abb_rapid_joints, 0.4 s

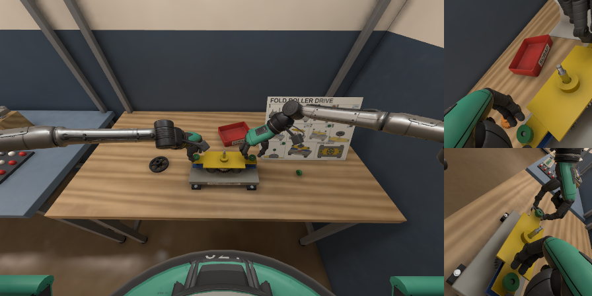R joints 86 47 -105 89 122 -51 -67, 463 -125 140, -1 -2 -100, -4 100 -2, 35, tips 15 22 124, 24 71 125, 6 72 126, -10 41 64, -22 40 58. L joints 87 49 -108 115 43 -53 66, 464 106 142, -1 2 -100, -95 31 2, 35, tips 15 -22 124, 24 -72 125, 6 -72 125, -10 -41 63, -22 -40 58. Torso joints 369. Base. Head 0 47. Camera 90 0 605, 66 0 -75, 0 -100 0
T_ROB_R: MoveAbsJ [86.4,46.7,-105.4,88.6,121.9,-51.5,-66.7], vmax, fine, tool0;
T_ROB_R: g_MoveTo 34.7;
T_ROB_R: Set_thumb [14.9,21.9,124.1];
T_ROB_R: Set_index [24.0,71.4,125.5];
T_ROB_R: Set_middle [6.4,71.7,125.7];
T_ROB_R: Set_ring [-10.0,40.9,64.4];
T_ROB_R: Set_little [-22.0,39.9,57.8];
T_ROB_L: MoveAbsJ [87.0,49.3,-108.3,114.7,42.9,-52.7,66.2], vmax, fine, tool0;
T_ROB_L: g_MoveTo 34.9;
T_ROB_L: Set_thumb [15.3,-22.0,124.2];
T_ROB_L: Set_index [23.5,-72.0,125.1];
T_ROB_L: Set_middle [5.9,-71.7,124.9];
T_ROB_L: Set_ring [-9.7,-40.8,63.5];
T_ROB_L: Set_little [-21.7,-39.6,57.7];
Set_torso [368.6];
Set_base [0.0,0.0,0.0];
Set_head [0.0,47.1];

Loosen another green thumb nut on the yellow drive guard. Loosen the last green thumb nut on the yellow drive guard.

T_ROB_R: MoveAbsJ [101.0,51.1,-123.9,105.0,96.4,-26.8,-11.7], vmax, fine, tool0;
T_ROB_R: g_MoveTo 34.6;
T_ROB_R: Set_thumb [15.0,21.9,124.1];
T_ROB_R: Set_middle [6.4,71.6,125.7];
T_ROB_R: Set_ring [-10.1,40.4,65.3];
T_ROB_R: Set_little [-21.7,39.8,58.0];
T_ROB_L: MoveAbsJ [95.9,50.6,-117.2,107.0,79.6,-30.5,8.7], vmax, fine, tool0;
T_ROB_L: g_MoveTo 35.1;
T_ROB_L: Set_thumb [15.4,-22.1,124.2];
T_ROB_L: Set_index [23.7,-72.6,124.9];
T_ROB_L: Set_middle [5.9,-71.8,124.8];
T_ROB_L: Set_ring [-9.8,-40.8,65.5];
T_ROB_L: Set_little [-20.9,-38.7,59.6];
Set_torso [365.2];
Set_base [0.0,0.1,0.0];
Set_head [0.0,46.9];
